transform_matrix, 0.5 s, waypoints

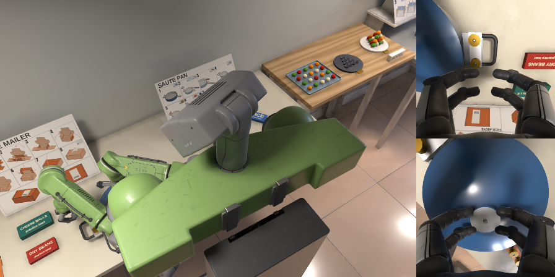R 438 225 907, 0 0 -100, 90 -44 0, 35, tips 18 -26 131, 18 25 130, -18 24 130, -18 -25 131. L 457 410 942, 4 0 -100, -7 100 0, 21, tips 18 19 130, 18 -18 130, -18 -17 130, -18 18 130. Base. Camera -287 207 2041, 58 -28 -77, -47 -88 -3
right matrix: 0.436 0.900 0.000 0.438 0.900 -0.436 0.000 0.225 0.000 0.000 -1.000 0.907; gripper: 0.035; thumb: 0.018 -0.026 0.131; index: 0.018 0.025 0.130; middle: -0.018 0.024 0.130; ring: -0.018 -0.025 0.131
left matrix: -0.997 -0.070 0.044 0.457 -0.070 0.998 0.002 0.410 -0.044 -0.001 -0.999 0.942; gripper: 0.021; thumb: 0.018 0.019 0.130; index: 0.018 -0.018 0.130; middle: -0.018 -0.017 0.130; ring: -0.018 0.018 0.130
base: 0.000 0.000 0.000

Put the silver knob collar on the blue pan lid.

right matrix: 0.436 0.900 0.000 0.438 0.900 -0.436 -0.002 0.224 -0.002 0.001 -1.000 0.900; gripper: 0.020; thumb: 0.018 -0.024 0.130; index: 0.017 0.019 0.128; middle: -0.019 0.020 0.129; ring: -0.019 -0.019 0.128
left matrix: -0.997 -0.070 0.044 0.457 -0.070 0.998 0.001 0.411 -0.044 -0.002 -0.999 0.941; middle: -0.018 -0.018 0.130
